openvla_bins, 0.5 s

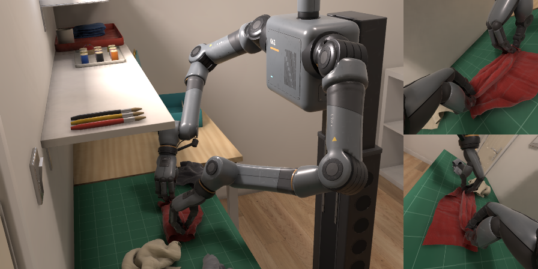R -102 206 1521, 7 93 36, -20 36 -91, 0, tips 17 43 121, 24 56 125, 6 56 123, -13 52 121. L -51 273 1363, 1 92 39, 100 -1 -1, 0, tips 17 -43 121, 24 -57 124, 6 -55 124, -13 -51 121. Base. Camera 1581, -6 -92 -38

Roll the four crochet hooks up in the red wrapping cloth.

125 132 131 128 128 128 0 127 125 130 128 129 129 128 128 128 128 128 128 120 139 128 128 125 126 0 127 131 130 128 126 129 128 128 128 128 128 128 128 128 128
